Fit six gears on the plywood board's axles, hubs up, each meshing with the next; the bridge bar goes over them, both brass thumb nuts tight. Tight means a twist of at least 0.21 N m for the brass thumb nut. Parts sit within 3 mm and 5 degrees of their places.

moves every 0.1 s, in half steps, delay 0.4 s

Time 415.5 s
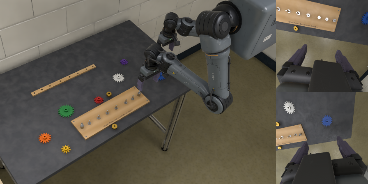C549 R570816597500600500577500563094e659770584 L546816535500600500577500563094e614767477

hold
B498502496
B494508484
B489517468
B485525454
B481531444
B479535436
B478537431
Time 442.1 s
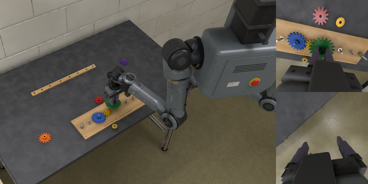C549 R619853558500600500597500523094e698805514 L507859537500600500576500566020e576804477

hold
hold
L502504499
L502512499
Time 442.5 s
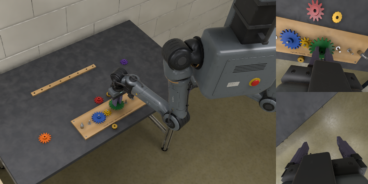C549 R619853558500600500597500523094e698805514 L509862538500600500576500565020e577804478

L502524499
L500530500
L500528500
L500522500
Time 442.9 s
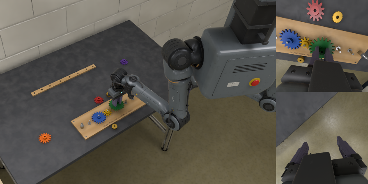C549 R619853558500600500597500523094e698804514 L509863537500600500576500565020e577804478

L500512500
hold
hold
L500500500500498500514
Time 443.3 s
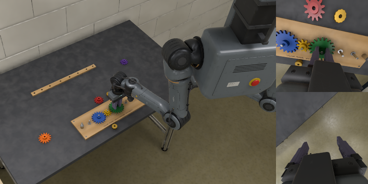C549 R619853558500600500597500523094e698804514 L509869537500600500576500565020e577804479

hold
hold
hold
hold
hold
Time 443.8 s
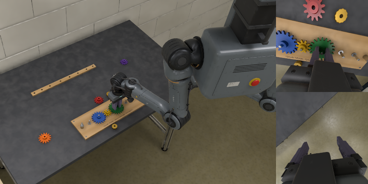C549 R619853558500600500597500523094e698804514 L509869537500600500575500566020e578804479

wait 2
L489484506
L473470514500498500500
L446476529500496500500
L426492543500494500500
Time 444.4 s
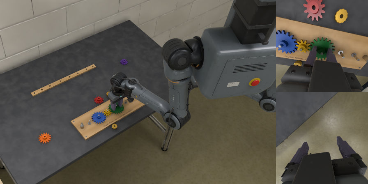C549 R619853558500600500597500523094e698805514 L509869537500600500575500566034e578804479

L417502548500494500500
L420506545500494500500
L439512533500494500500
L461518522
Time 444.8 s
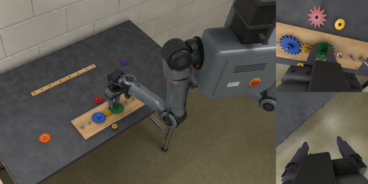C549 R619853558500600500597500523094e698804514 L501865542500600500574500567034e568806486

L482514510
hold
hold
hold
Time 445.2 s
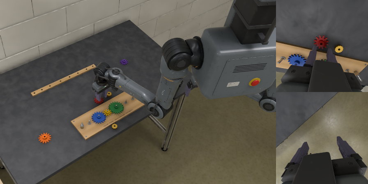C549 R619853558500600500597500523094e698804514 L485867551501600500571499570034e557806497

L501510502
L501522502
L500522500
L500514500
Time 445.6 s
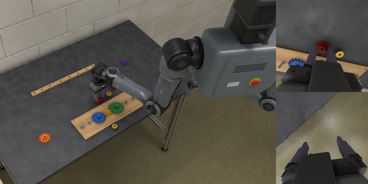C549 R619853558500600500597500523094e698804514 L484868551500600500571500570034e556806497

L500506500
hold
hold
L500500500498498501465
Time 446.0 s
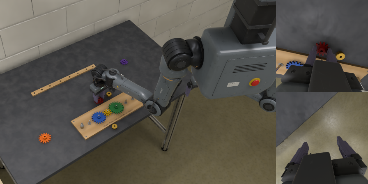C549 R619853558500600500597500523094e698804514 L484872552500600500571500570034e556806498

hold
L500500500500500500500
hold
hold
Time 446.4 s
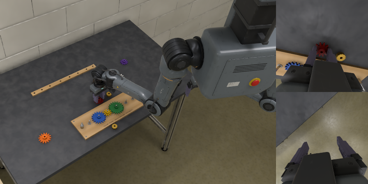C549 R619853558500600500597500523094e698805514 L484873552500600500571500571034e556806498

L500500500
hold
hold
hold
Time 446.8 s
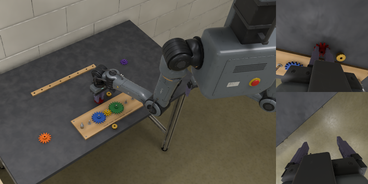C549 R619853558500600500597500523094e698805514 L484873552500600500571500571021e556806498

hold
L499478496
L497454487
L492442468500498500500
L488442445
L486458426499496498500
L482478416
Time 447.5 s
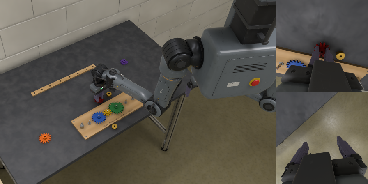C549 R619853558500600500597500523094e698804514 L484868550500600500571500571020e556806496

L480492413500498500500
L479498411500498500500
L480502410500496500500
L481502414
